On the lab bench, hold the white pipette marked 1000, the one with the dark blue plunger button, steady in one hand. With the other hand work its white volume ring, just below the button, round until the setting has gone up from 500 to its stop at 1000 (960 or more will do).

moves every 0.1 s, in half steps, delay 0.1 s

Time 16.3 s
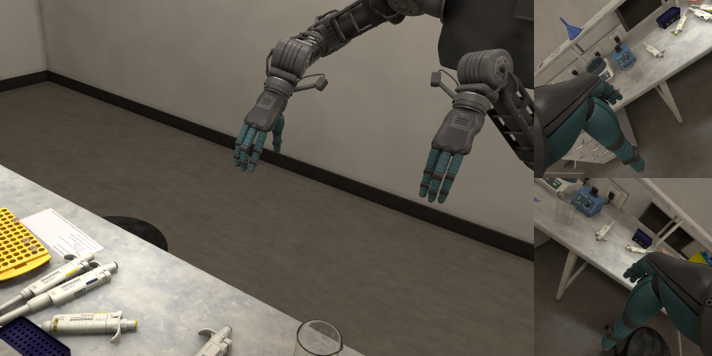C528 R508619484500600500449500414096t515488623i521606624m504606625r487607622e549573591 L588605448500600501552500586096t515512623i521394624m504394625r487393622e676610476

hold
B500497501
B500490505
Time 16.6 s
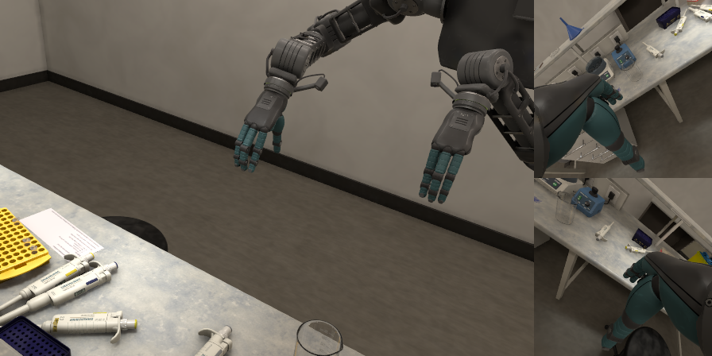C528 R508619484500600500449500414096t515488623i521606624m504606625r487607622e549573591 L588605448500600501552500586096t515512623i521394624m504394625r487393622e675610476

B500480510
B499469516
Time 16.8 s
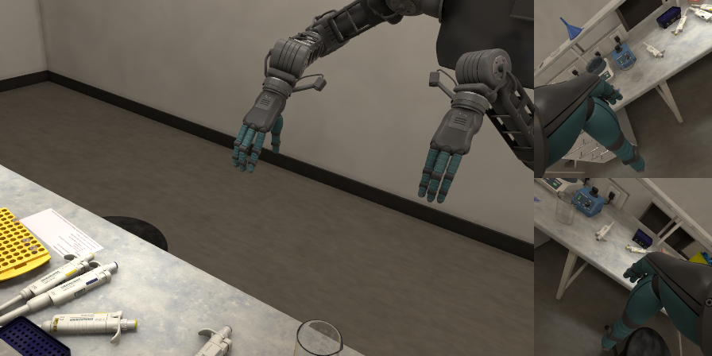C528 R506619483500600500450500413096t515488623i521606624m504606625r487607622e544573592 L586605449500600501550500586096t515512623i521394624m504394625r487393622e673610478

B498459520
B498450525
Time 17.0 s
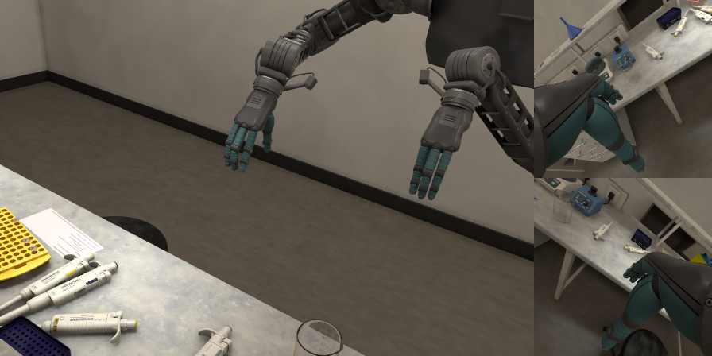C528 R500619484500600500453500412096t515488623i521606624m504606625r487607622e535573593 L581605452500600501548499588096t515512623i521394624m504394625r487393622e667610484

B497443528
B495438531
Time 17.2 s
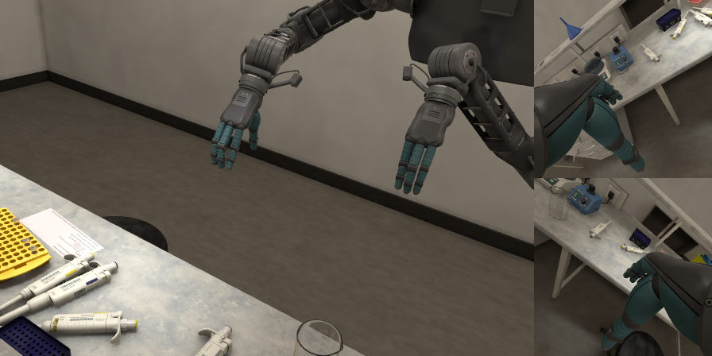C528 R491619485500600500456500410096t515488623i521606624m504606625r487607622e522573595 L574605456500600501544500590096t515512623i521394624m504394625r487393622e658610491

B493434533
B492431535
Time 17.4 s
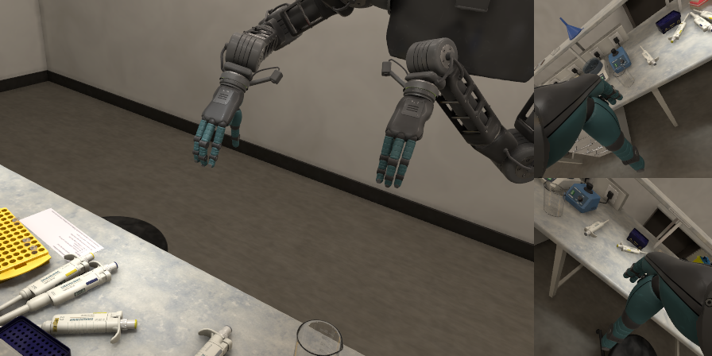C528 R481619486500600500461500408096t515488623i521606624m504606625r487607622e507573598 L565605461500600501540499592096t515512623i521394624m504394625r487393622e648610500

B490430535
B488431535
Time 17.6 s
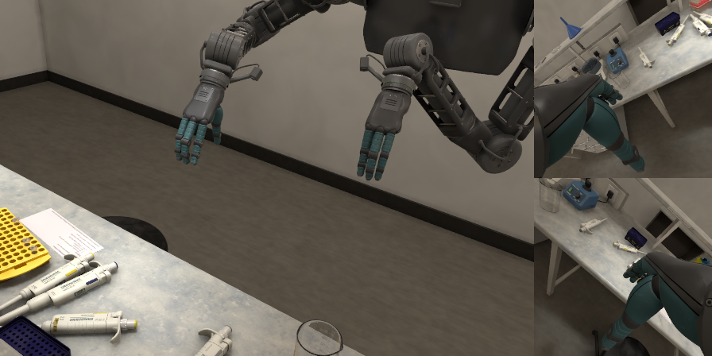C528 R470619487500600500466500406096t515488623i521606624m504606625r487607622e491573600 L555605467499600501535500594096t515512623i521394624m504394625r487393622e636610510

B487434533
B486438531
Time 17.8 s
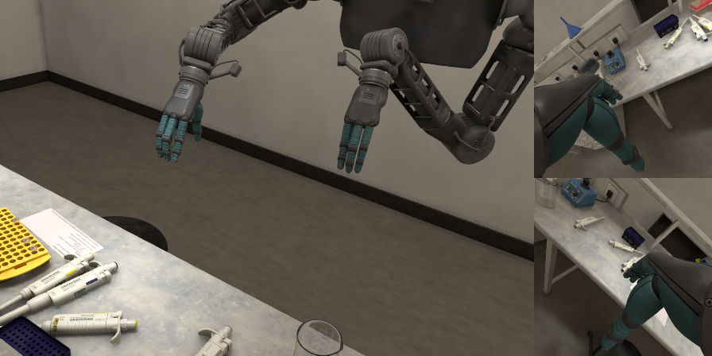C528 R460619489500600500470500405096t515488623i521606624m504606625r487607622e475573602 L547605473499600501531499595096t515512623i521394624m504394625r487393622e625610520

B486444529
B486451526
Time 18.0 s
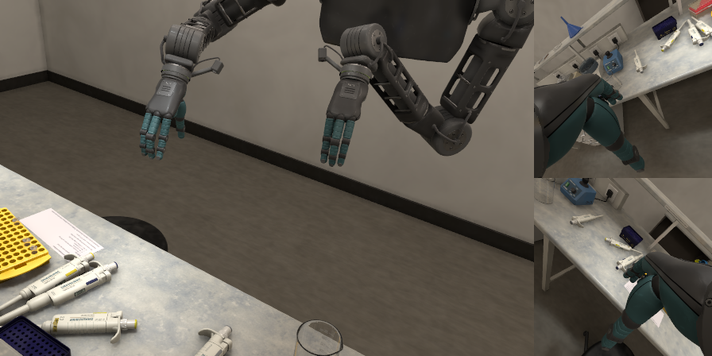C528 R452619490500600500474500403096t515488623i521606624m504606625r487607622e462573604 L539605478499600501526499596096t515512623i521394624m504394625r487393622e615610528

B488459522
B490468517
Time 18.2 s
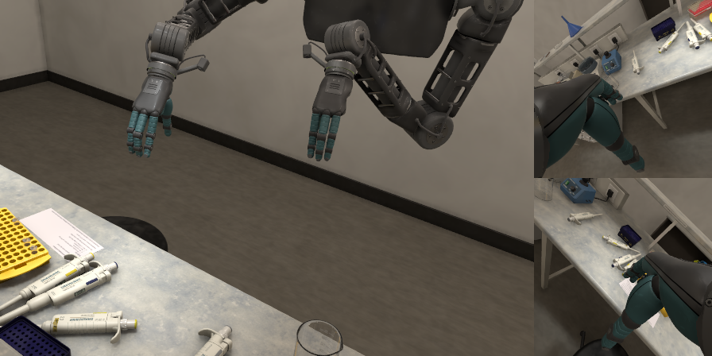C528 R446619491500600500478500403096t515488623i521606624m504606625r487607622e452573605 L533605482499600501523499597096t515512623i521394624m504394625r487393622e608610534

B492478512
B495488506
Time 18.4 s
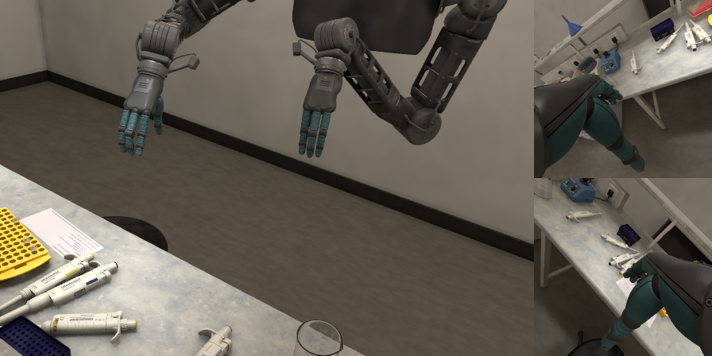C528 R442618492500600500480500402096t515488623i521606624m504606625r487607622e447573606 L530605484499600501521500598096t515512623i521394624m504394625r487393622e604610538

hold
hold
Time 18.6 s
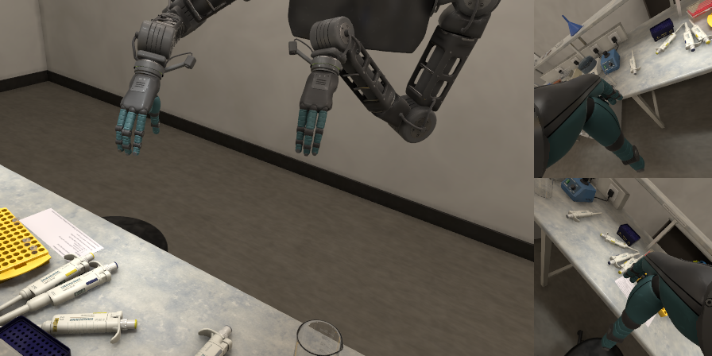C528 R442619492500600500480500402096t515488623i521606624m504606625r487607622e446573607 L529605484499600501521499598096t515512623i521394624m504394625r487393622e603610539

hold
hold
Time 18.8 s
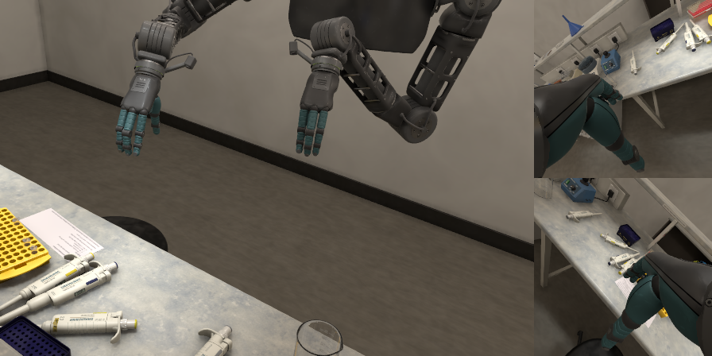C528 R442619492500600500480500402096t515488623i521606624m504606625r487607622e446573606 L530605484500600501521500598096t515512623i521394624m504394625r487393622e603610539

hold
hold
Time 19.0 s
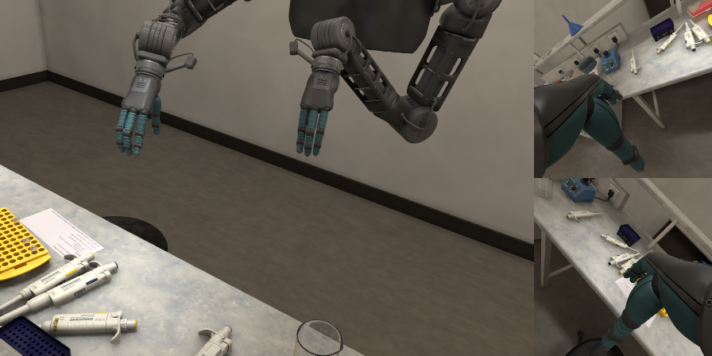C528 R442619492500600500480500402096t515488623i521606624m504606625r487607622e446573607 L530605484499600501521499598096t515512623i521394624m504394625r487393622e603610539

hold
hold
R498496483500492500500t500504501i500496501m500495500r500495500 L499496492496506505500t500496501i500504501m500505500r500505500e513502487
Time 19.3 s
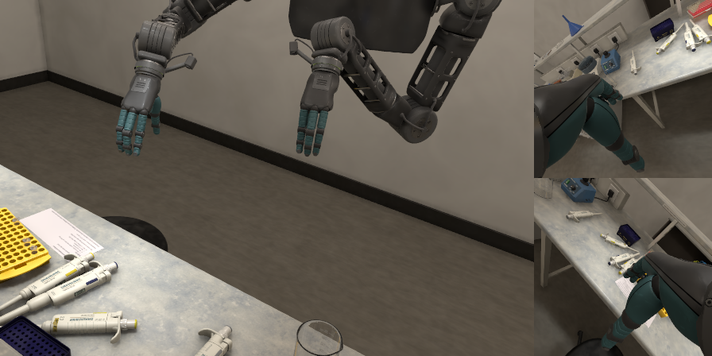C528 R442619492500600500480500402096t515488623i521606624m504606625r487607622e446573607 L530605484500600501521500598096t515512623i521394624m504394625r487393622e603610539

R495494465500484500500t500512501i500488501m500488500r500488500 L501490480492510509500t500489501i500512501m500512500r500512500e527506473
R492490444499474502500i500486501m500488500r500488500 L501484467488516514500t500489501i500514501m500512500r500512500e542506459
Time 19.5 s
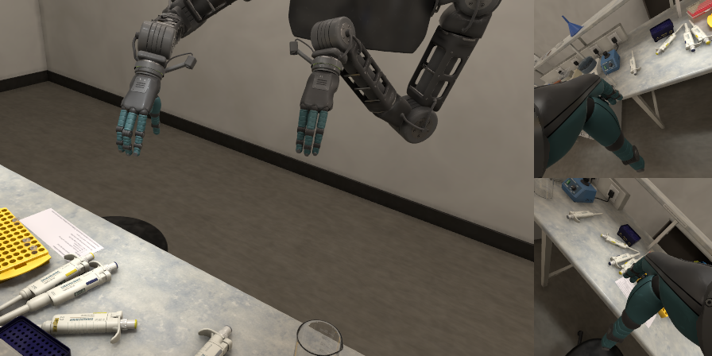C528 R442618490500600500483500401096t515491624i521602625m504603625r488603622e442572603 L529604483497600499524502597096t515509624i521398625m504397625r488397622e606610536

R493490434500468500500t500512500i500489500m500488500r500488500 L501482462487520518500t500488500i500511500m500512500r500512500e549506463
R493488427500464500500t500512500i500489500m500488500r500488500 L501480459485524521500t500488500i500511500m500512500r500512500e554504470
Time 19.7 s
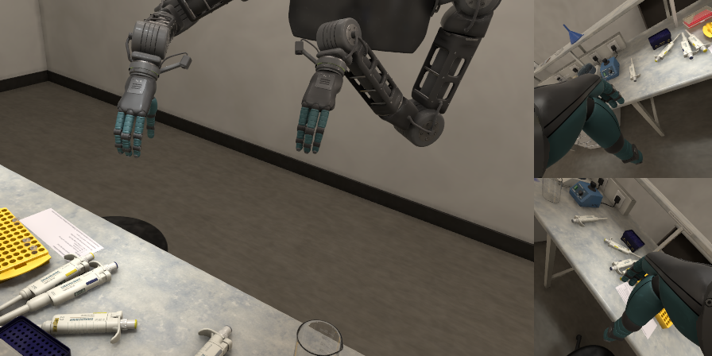C528 R441617484499600500493500400078t515500624i521592626m504594625r488594622e435569596 L529602479492600495529507595079t515501624i521408626m504406625r488406622e610611532

R492486423500464500500t500513500i500489500m500488500r500488500 L501478459484524523500t500489500i500509500m500511500r500511500e562502463
R493486421499464502500t500513500i500489500m500488500r500488500 L501478459484524523500t500491500i500504500m500502500r500506500e571496447
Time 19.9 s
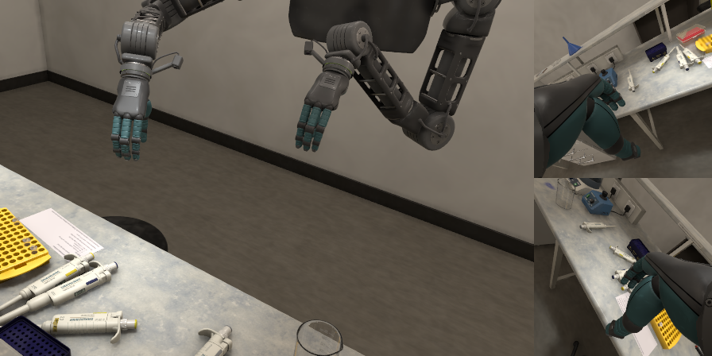C528 R441616476499600500507500400063t515507624i521585626m504586625r488586622e428564587 L529600475484598491537515592064t515493624i521415626m504414625r488414622e617611528

R493486424497464500500t500502500i500499500m500499500r500495500e448440412 L502478457485524521500t500497500i500503500m500503500r500503500e576490441
R491488433499468502500t501511499i500494499m500497499r500495500e470472423 L502482460486522520500t500492499i500506499m500504499e566488456
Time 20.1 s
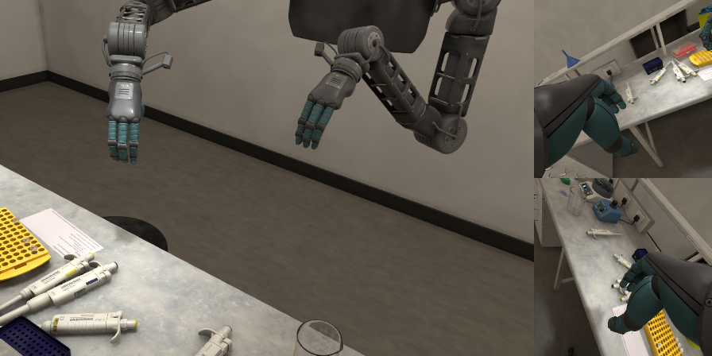C528 R440615468499600500519500402049t515515624i521579626m504579625r488579622e423557578 L529598470475596487543523587056t515488624i521417626m504416625r488417622e624610522

R490490440500472500500t500503500i500495500m500495500r500496500e499526436 L500484466487520518500t499500500i500501500m500503500
R495490441498472499500t500503500m500495500r500497500e517564436 L500486469487518518500t500501500
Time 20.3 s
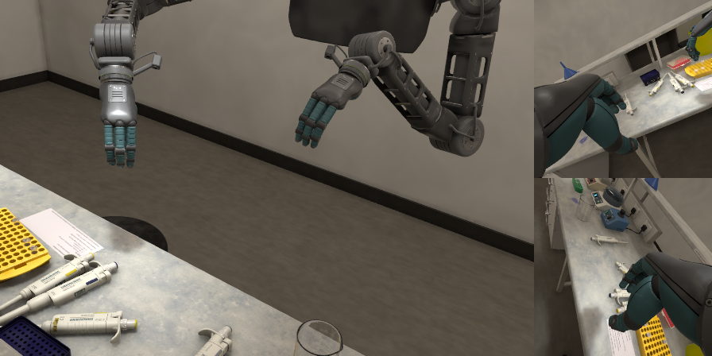C528 R438613461498600500530500405044t516519624i521577625m504579625r488577622e422559571 L528596466467593484547531583050t515485624i521421625m504419625r488418622e630609519

R497488432498468499500t499500500i500499500m500500501e521564421 L502484463485520518500
R494486422499464502500t501514498i500493499m500498500 L502482457483524520500
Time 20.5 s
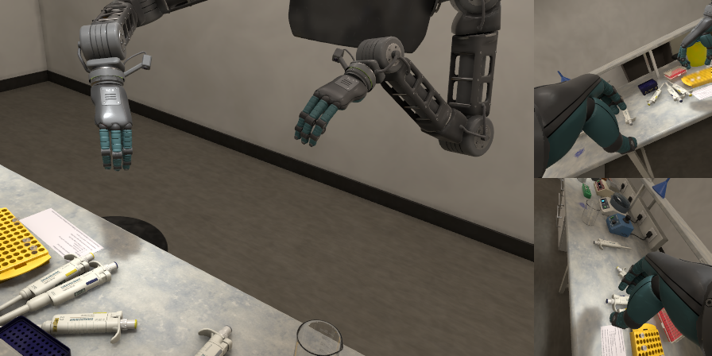C528 R438612455499600499540500408041t515519624i521574626m504576625r488575622e424566563 L528594463460590482551538578053t515487624i521419626m504419625r488418622e635608517

R494484417499462502500t500501500i500500499m500498500 L502478454484526523500t500501500
R494484420499462502500t500497500i500502500 L502480454484524523500
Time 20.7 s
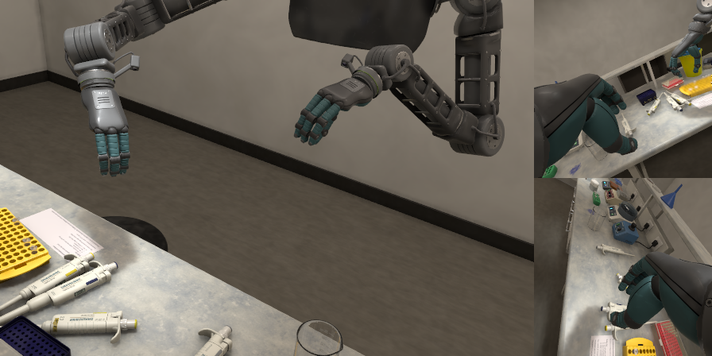C528 R437611447499600499552500414032t516526624i521571625m504575625r488575622e427570552 L528592458452586481554546570053t515487624i521419626m504419625r488418622e641605513

R493484427499466502500t499493501 L500482456484524523500
R493486434499470502500 L499480455484526523500
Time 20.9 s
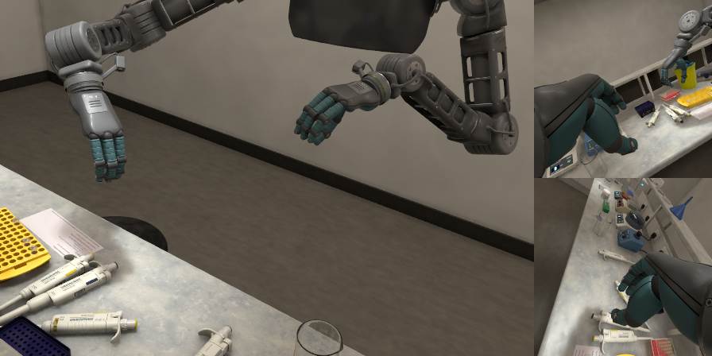C528 R436610439499600499563500422037t515521624i521574625m504574625r488575622e430571541 L528590453444580480556555563054t515487624i521419626m504419625r488418622e646602510

R494488445499476502500 L499480455484526523500
R496492461499482502500 L499480455484526523500e559432427
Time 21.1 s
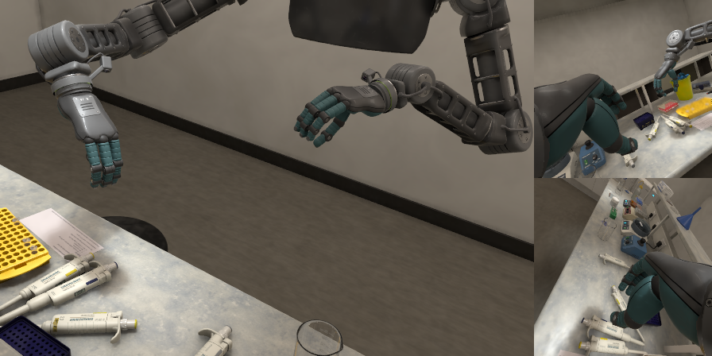C528 R435608432499600499570500429040t515519624i521574625m504574625r488575622e433571532 L527588448436574481557563554054t515487624i521419626m504419625r488418622e652597503

R497496482500490503500 L499480457485526524500e558412413
L499480457486524523500e552392403
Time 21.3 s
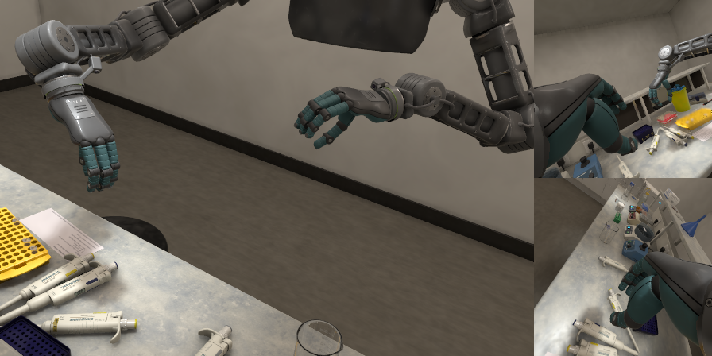C528 R435608429499600498574500433040t515519624i521574625m504574625r488575622e434570529 L527585444428568483556570544054t515487624i521419626m504419625r488418622e658589494

L501484462489520519500
L501486464489516517500
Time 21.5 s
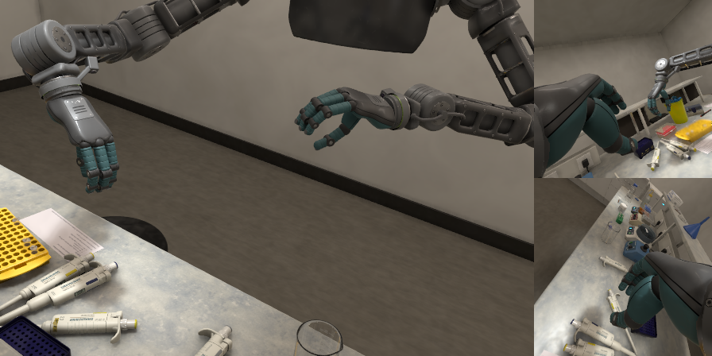C528 R435607428498600498575500434040t515519624i521574625m504574625r488575622e434570529 L527583440422561486553576536054t515488624i521419626m504419625r488418622e662576484

L503486466490514515500
L502484463489516517500
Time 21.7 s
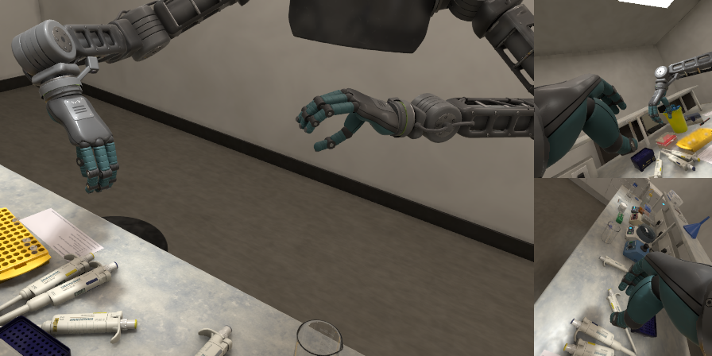C528 R435608428498600498575500434040t515519624i521574625m504574625r488575622e434570529 L527582436418556488551581530054t515488624i521419626m504419625r488418622e663564476

L502482457486522520500
L499482455485526521500
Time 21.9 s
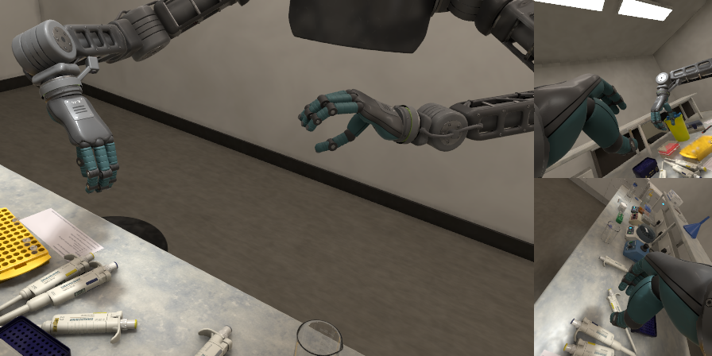C528 R435608428498600498575500433040t515519624i521574625m504574625r488575622e434570529 L527580432414550490547585523054t515488624i521419626m504419625r488418622e661555470

L497482453484526523500
L496482458485524521500
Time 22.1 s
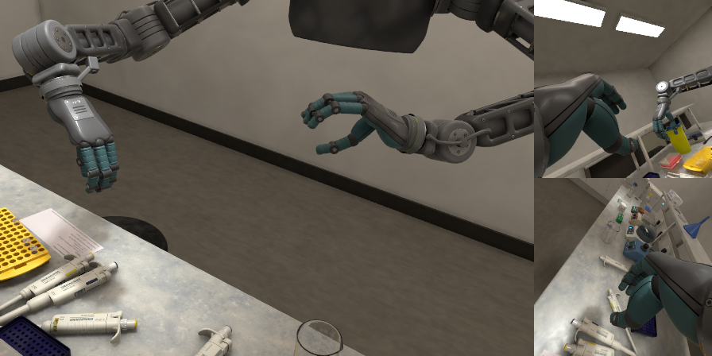C528 R435607428498600498575500433040t515519624i521574625m504574625r488575622e434570529 L527578427410543496542590514054t515488624i521419626m504419625r488418622e656551466

L498484462486522520500
L499486467490518515500
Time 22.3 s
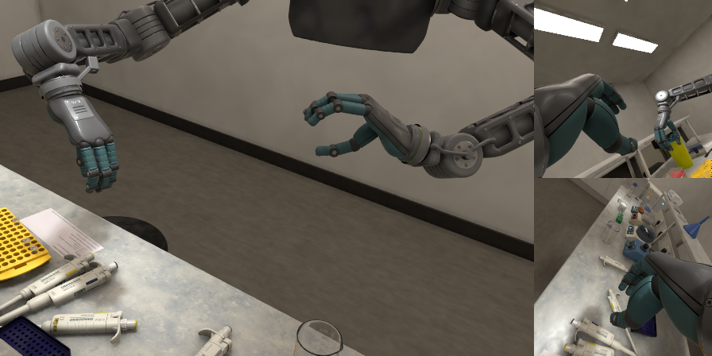C528 R435607428498600498575500433040t515519624i521574625m504574625r488575622e434570529 L526575423407536502536593506054t515488624i521419626m504419625r488418622e651551463

L498490475491514511500
L497494487495508506500
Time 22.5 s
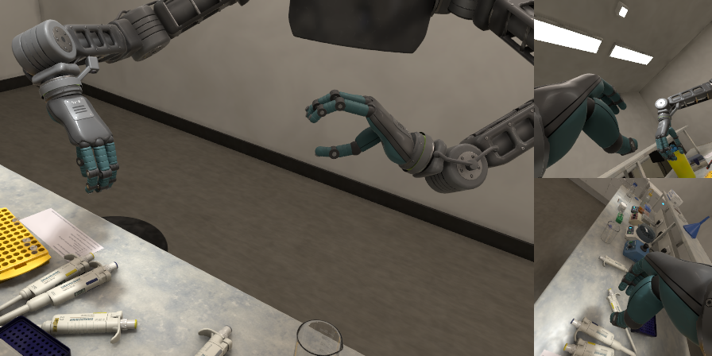C528 R435607428498600498575500433040t515519624i521574625m504574625r488575622e434570529 L526574420405531506531595500054t515488624i521419626m504419625r488418622e646551461

L499498494497502503500
hold
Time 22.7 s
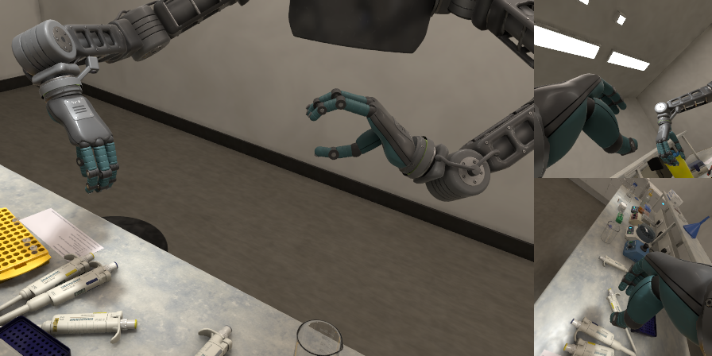C528 R435607428498600498575500433040t515519624i521574625m504574625r488575622e434570529 L526573419405529508529596498054t515488624i521419626m504419625r488418622e645551461

L500500500
hold
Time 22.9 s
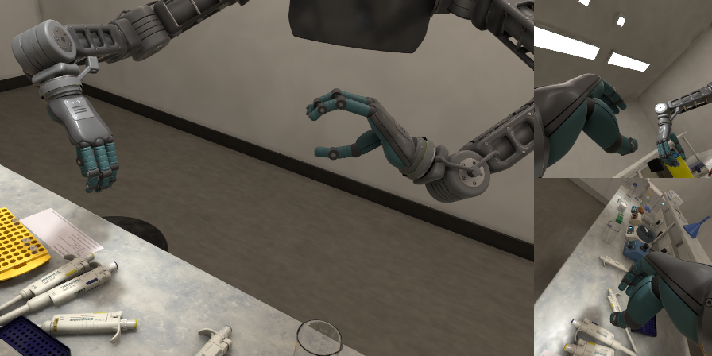C528 R435607428498600498575500433040t515519624i521574625m504574625r488575622e434570529 L526573419405529508529596497054t515488624i521419626m504419625r488418622e645551461

R500504500 L500506500
R500516500e500516500 L500516500e500512500
R500530500e500532500 L500530500e501526498
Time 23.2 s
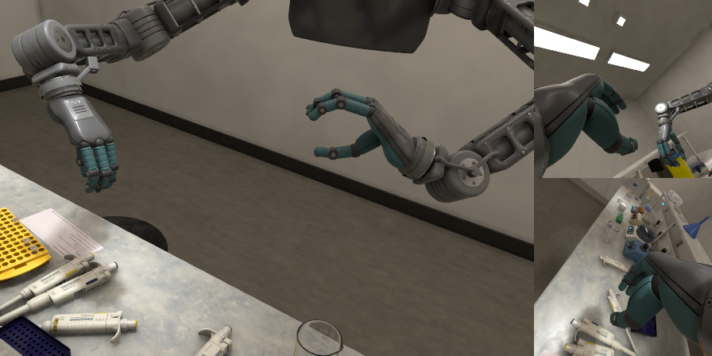C528 R435608428498600498575500433040t515519624i521574625m504574625r488575622e434571529 L526574419405529508529596497054t515488624i521419626m504419625r488418622e645552461

R502542501e500544500 L500540500e500540500
R502550501e502546501 L502550501e499548502
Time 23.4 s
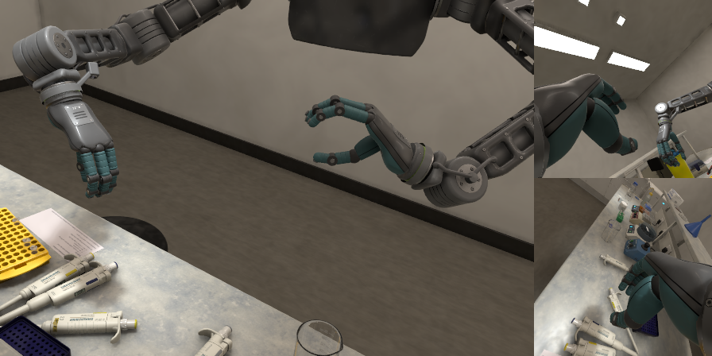C528 R435612428498600498575500433040t515519624i521574625m504574625r488575622e434575529 L526578419405529508529596498054t515488624i521419626m504419625r488418622e645556461

R500552500e502546501 L500552500e497548500
R500550500e500546500 L500548500e497546500
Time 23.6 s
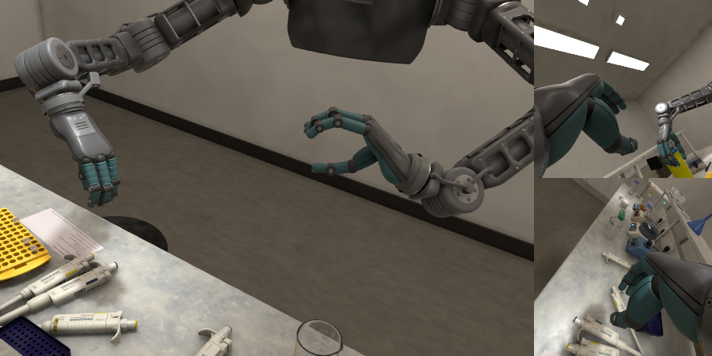C528 R435618429498600498575500433040t515519624i521574625m504574625r488575622e434580529 L526584419405529508529596498054t515488624i521419626m504419625r488418622e645561461

R500544500e500544500 L500542500e500544500
R500542500e500542500 L500542500e500542500
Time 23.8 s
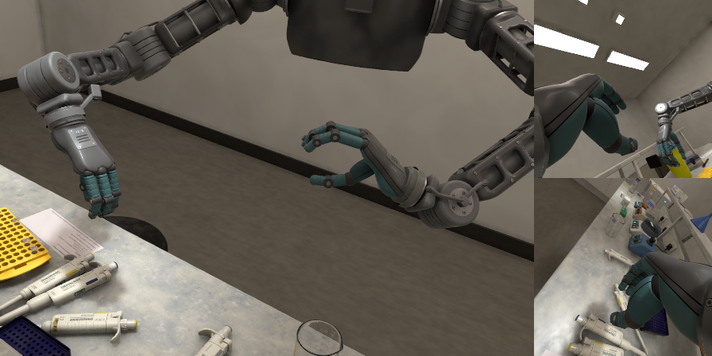C528 R435623429498600498575500433040t515519624i521574625m504574625r488575622e434585529 L526588419405529508529596497054t515488624i521419626m504419625r488418622e645566461

R500542500e500542500 L500544500e500542500
R500542500e500544500 L500544500e500544500
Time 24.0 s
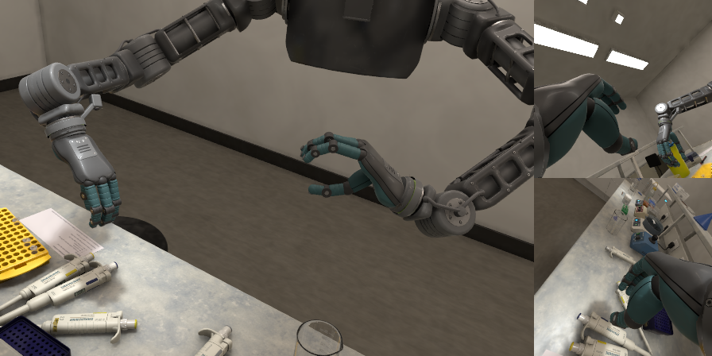C528 R435627429498600498575500433040t515519624i521574625m504574625r488575622e434589529 L526593419405529508529596498054t515488624i521419626m504419625r488418622e645570461

R500542500e500544500 L500542500e500544500
R500542500e500542500 L500542500e500542500
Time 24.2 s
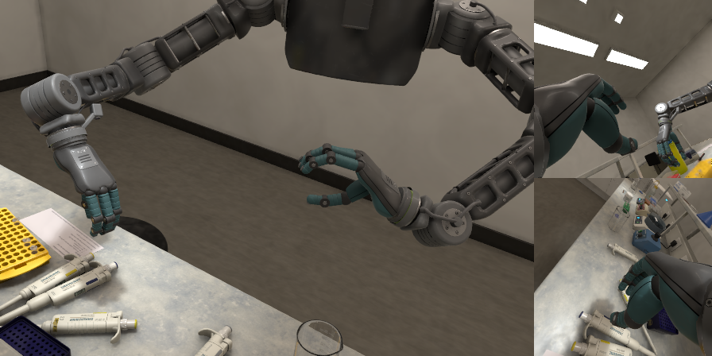C528 R435632429498600498575500433040t515519624i521574625m504574625r488575622e434594529 L526598419405529508529596497054t515488624i521419626m504419625r488418622e645575461

R500540500e500542500 L500540500e500540500
R500540500e500542500 L500540500e500542500
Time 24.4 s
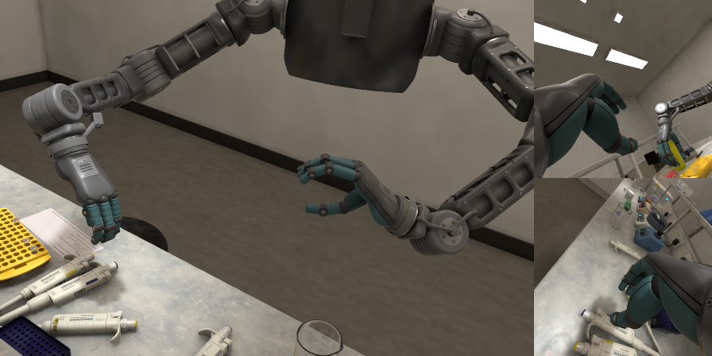C528 R435636429498600498575500433040t515519624i521574625m504574625r488575622e434598529 L526602419405529508529596498054t515488624i521419626m504419625r488418622e645579461

R500542500e500542500 L500540500e500542500
R500540500e499540502 L500538500e500540500
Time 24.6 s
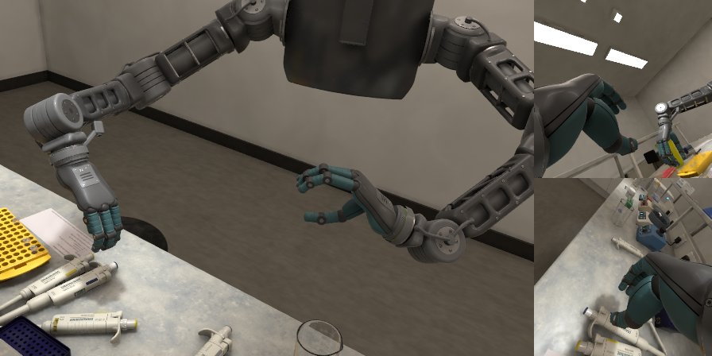C528 R435640429498600498575500433040t515519624i521574625m504574625r488575622e434603529 L526606419405529508529596497054t515488624i521419626m504419625r488418622e645584461

R500530500e497538500 L500530500e503536500
R500516500e497526500 L500518500e503522500
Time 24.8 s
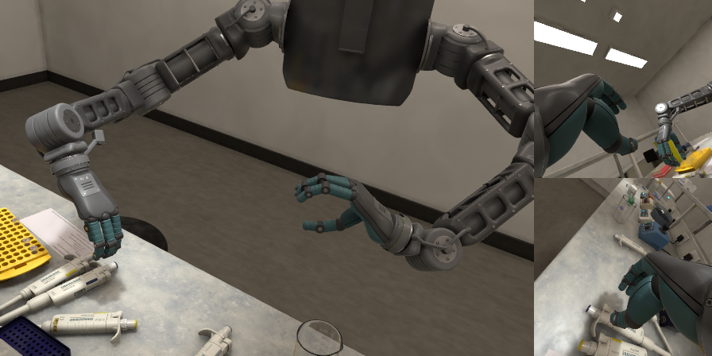C528 R435644429498600498575500433040t515519624i521574625m504574625r488575622e434607529 L526610419405529508529596498054t515488624i521419626m504419625r488418622e645588461

Le501508498
hold
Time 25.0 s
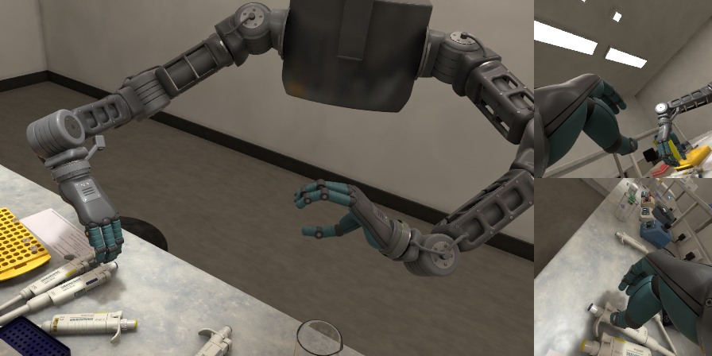C528 R435646429498600498575500433040t515519624i521574625m504574625r488575622e434608529 L526611419405529508529596498054t515488624i521419626m504419625r488418622e645589461

hold
L500502500
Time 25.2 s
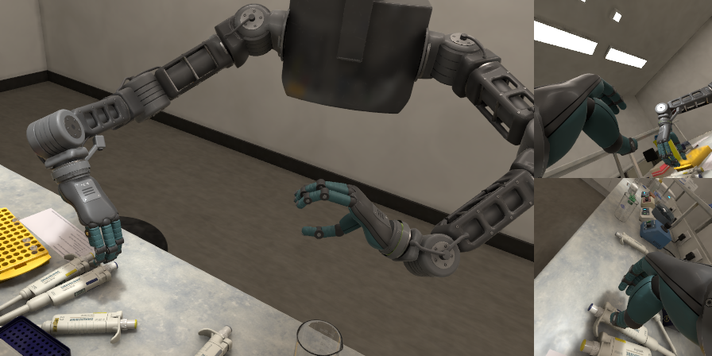C528 R435645429498600498575500433040t515519624i521574625m504574625r488575622e434608529 L526611419405529508529596497054t515488624i521419626m504419625r488418622e645588461

hold
R495506493
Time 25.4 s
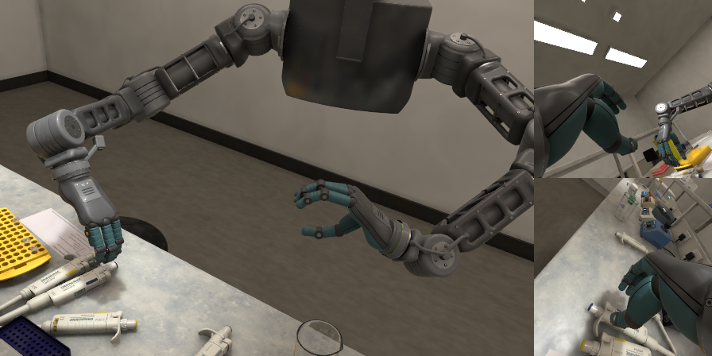C528 R435646429498600498575500433040t515519624i521574625m504574625r488575622e434608529 L526611419405529508529596498054t515488624i521419626m504419625r488418622e645589461

R483514483
R472524471498502499500
